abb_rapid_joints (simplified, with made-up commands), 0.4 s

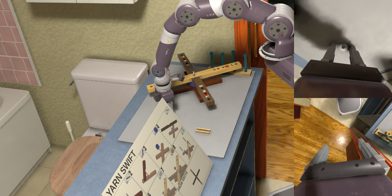R joints -9 -2 16 128 0 38 9, 318 -145 311, 0 0 -100, 0 100 0, 94. L joints 57 61 24 70 0 24 37, 300 562 21, 0 0 -100, -100 -7 0, 45. Torso joints 861. Base. Camera -1062 898 1078, 81 -15 -57, -29 -94 -16
T_ROB_R: MoveAbsJ [-9.4,-1.8,16.3,127.9,0.0,37.6,9.4], v10, fine, tool0;
T_ROB_R: g_MoveTo 94.0;
T_ROB_L: MoveAbsJ [57.2,61.2,24.4,70.3,0.0,24.4,36.5], v10, fine, tool0;
T_ROB_L: g_MoveTo 44.8;
Set_torso [861.1];
Set_base [0.0,0.0,0.0];

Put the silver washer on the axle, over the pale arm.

T_ROB_R: MoveAbsJ [-9.4,-1.8,16.3,127.9,-0.1,37.6,9.5], v10, fine, tool0;
T_ROB_L: MoveAbsJ [57.3,61.5,24.3,69.9,0.1,24.5,36.4], v10, fine, tool0;
T_ROB_L: g_MoveTo 33.9;
Set_base [0.1,0.0,0.0];
